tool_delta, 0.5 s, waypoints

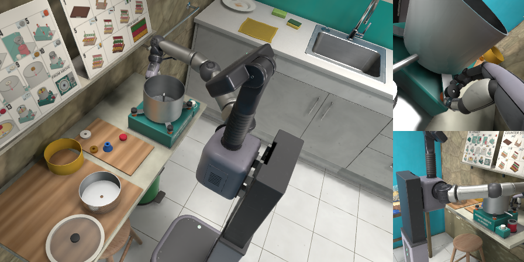R -51 900 1064, 18 98 -7, -36 0 -93, 22, tips 12 20 105, 20 54 106, 5 55 106, -8 34 55. Base. Camera 1020, 12 74 67, 99 -16 0

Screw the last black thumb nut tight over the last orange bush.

R500499500498500512480t503533487i498483492m499484492r500500496 B500500500
